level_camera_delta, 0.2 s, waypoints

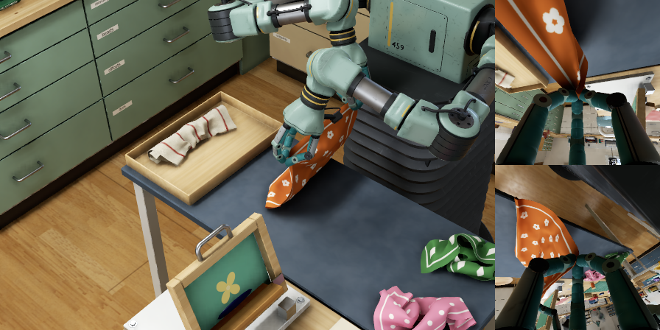R 198 1149 1498, 16 90 -39, 70 -39 -60, 0, tips 0 -9 144, 5 2 143, -6 4 144. L 27 1149 1314, -41 90 -15, 80 27 -54, 0, tips 0 10 144, 5 -3 143, -5 -3 142. Base. Camera 1324, -3 66 75, 100 5 0

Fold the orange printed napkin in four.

R520516483498502498500t500512493i486492490m515491489 L519517482501502497500t500489494i487508491m512507492 B500500500
